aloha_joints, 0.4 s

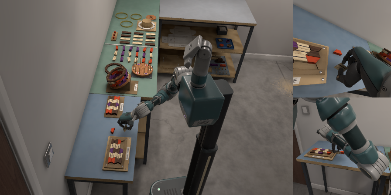R joints -2 36 -31 131 -8 -98 77, 384 -189 61, 2 2 -100, 78 -63 1, 7, tips 18 31 107, 18 60 108, 6 44 63, -11 43 56, -22 42 51. Torso joints 826. Base. Camera 570 1023 1433, -18 -72 -67, -98 20 5
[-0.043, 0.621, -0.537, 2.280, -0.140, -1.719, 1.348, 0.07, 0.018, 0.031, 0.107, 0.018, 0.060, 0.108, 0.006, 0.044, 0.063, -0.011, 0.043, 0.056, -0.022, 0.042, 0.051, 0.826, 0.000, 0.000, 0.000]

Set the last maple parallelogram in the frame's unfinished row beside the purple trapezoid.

[0.109, 0.530, -0.725, 2.196, -0.113, -1.603, 1.176, 0.00, 0.017, 0.036, 0.104, 0.019, 0.053, 0.104, 0.006, 0.044, 0.063, -0.011, 0.043, 0.056, -0.022, 0.042, 0.051, 0.826, 0.000, 0.000, 0.000]
